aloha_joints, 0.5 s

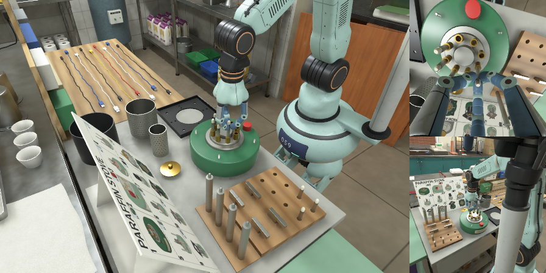R joints 0 2 112 0 57 -71, 385 3 157, -1 0 -100, 31 95 0, 5, tips 0 -10 146, 9 5 146, -8 5 146. Torso joints 216. Base. Camera 789 478 627, -43 -64 -64, -83 56 0
[-0.007, 0.032, 1.950, -0.002, 0.991, -1.247, 0.03, 0.000, -0.010, 0.146, 0.009, 0.005, 0.146, -0.008, 0.005, 0.146, 0.216, 0.000, 0.000, 0.000]

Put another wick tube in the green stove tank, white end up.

[-0.007, 0.046, 1.967, -0.002, 0.960, -1.247, 0.00, 0.000, 0.000, 0.141, -0.003, -0.002, 0.138, 0.005, -0.001, 0.138, 0.216, 0.000, 0.000, 0.000]
